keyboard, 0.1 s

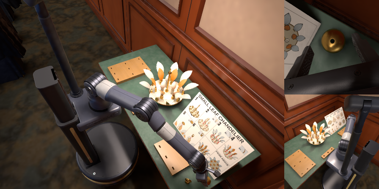R 365 1068 278, 44 89 -13, -29 0 -96, 72. Base. Camera 1096, 1 78 63, 100 -1 0

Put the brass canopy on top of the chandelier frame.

> d2 f10
